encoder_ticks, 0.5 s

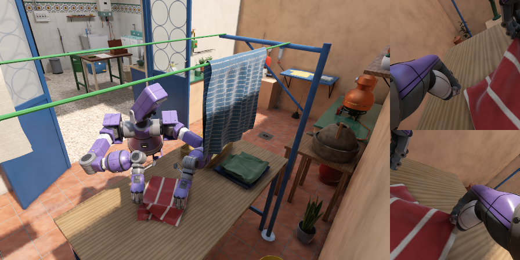R joints 118 20 -72 101 38 -97 74, 612 -2 95, 17 -2 -99, 98 -8 17, 0, tips 18 46 121, 20 58 126, 4 50 123, -12 50 122. L joints 112 48 -61 90 71 -62 12, 667 185 94, 15 -8 -99, -88 45 -17, 0, tips 14 -44 123, 21 -51 126, 4 -51 124, -13 -51 122. Torso joints 261. Base. Camera 1461 102 995, -85 16 -50, 17 99 4
3391,2274,1224,3199,2480,945,2893,0,18,46,121,20,58,126,4,50,123,-12,50,122,3319,2592,1357,3073,2852,1339,2184,0,14,-44,123,21,-51,126,4,-51,124,-13,-51,122,261,0,0,2048

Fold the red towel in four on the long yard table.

3392,2274,1225,3202,2479,943,2894,0,21,76,103,19,32,113,5,42,119,-12,49,122,3317,2596,1360,3078,2852,1341,2185,0,15,-44,123,21,-49,125,4,-51,125,-13,-51,122,261,0,0,2048
